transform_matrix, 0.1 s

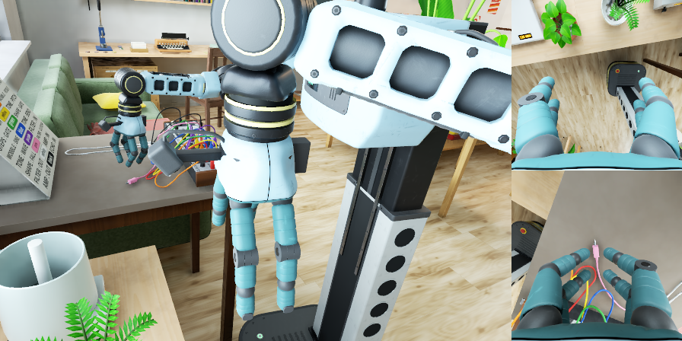R 532 -316 81, 9 4 -100, 66 -75 2, 17, tips 18 -17 131, 19 17 131, -19 17 131, -19 -17 131. L 369 362 291, 0 0 -100, 0 -100 0, 112, tips 19 66 131, 19 -66 131, -19 -66 131, -19 66 131. Base. Camera 453 622 525, -28 -85 -46, -96 27 8
right matrix: 0.744 0.663 0.086 0.532 0.662 -0.748 0.045 -0.316 0.094 0.023 -0.995 0.081; gripper: 0.017; thumb: 0.018 -0.017 0.131; index: 0.019 0.017 0.131; middle: -0.019 0.017 0.131; ring: -0.019 -0.017 0.131
left matrix: 1.000 0.000 -0.002 0.369 0.000 -1.000 0.000 0.362 -0.002 0.000 -1.000 0.291; gripper: 0.112; thumb: 0.019 0.066 0.131; index: 0.019 -0.066 0.131; middle: -0.019 -0.066 0.131; ring: -0.019 0.066 0.131
base: 0.000 0.000 0.000

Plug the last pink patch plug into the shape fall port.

right matrix: 0.747 0.662 0.067 0.535 0.659 -0.750 0.054 -0.313 0.086 0.004 -0.996 0.071; middle: -0.019 0.018 0.131
left matrix: 1.000 0.000 -0.002 0.368 0.000 -1.000 0.000 0.362 -0.002 0.000 -1.000 0.291
